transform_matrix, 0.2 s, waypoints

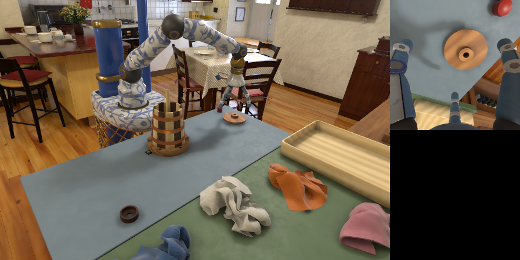R 410 374 116, 0 0 -100, 4 100 0, 142, tips 0 -82 147, 71 41 147, -71 41 147. Base. Camera 1168 -542 598, -65 58 -49, 64 76 4
matrix: -0.999 0.036 0.002 0.410 0.036 0.999 -0.005 0.374 -0.002 -0.005 -1.000 0.116; gripper: 0.142; thumb: 0.000 -0.082 0.147; index: 0.071 0.041 0.147; middle: -0.071 0.041 0.147
base: 0.000 0.000 0.000

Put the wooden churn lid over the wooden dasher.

matrix: -0.999 0.036 0.011 0.417 0.036 0.999 0.002 0.407 -0.011 0.002 -1.000 0.083; index: 0.071 0.041 0.146; middle: -0.071 0.041 0.146
